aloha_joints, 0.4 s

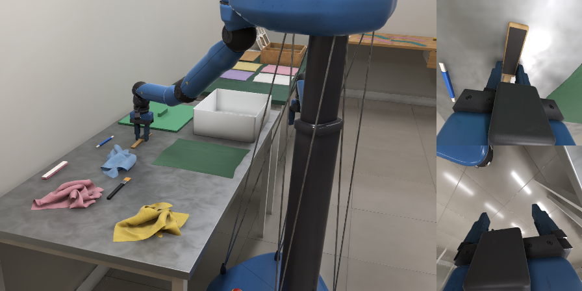R joints 39 -6 116 0 -110 -129, 319 -410 844, 0 0 -100, 100 0 0, 94. L joints 5 40 43 0 -84 -57, 654 263 813, 0 0 -100, -79 -61 0, 32. Torso joints 696. Base. Camera -1098 1247 1612, 72 -58 -38, -62 -78 4
[0.082, 0.706, 0.756, -0.001, -1.460, -0.998, 0.34, 0.684, -0.113, 2.025, 0.003, -1.912, -2.254, 1.00, 0.696, 0.000, 0.000, 0.000]

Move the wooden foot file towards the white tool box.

[0.081, 0.704, 0.758, -0.002, -1.459, -1.005, 0.23, 0.684, -0.112, 2.025, 0.003, -1.912, -2.254, 1.00, 0.696, 0.000, 0.000, 0.000]
